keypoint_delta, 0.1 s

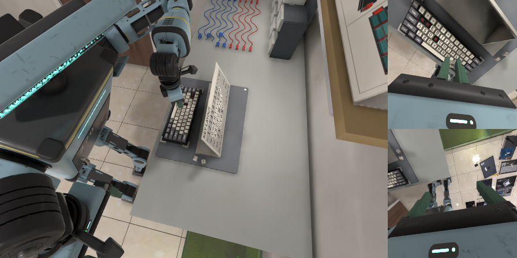R -188 435 16, 0 100 0, -24 0 -97, 110. L -65 635 458, 14 99 3, 25 0 -97, 14. Base. Camera 770, -1 88 47, 100 1 0

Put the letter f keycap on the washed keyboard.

R500500500 L508514526503500519489500501 B500500500
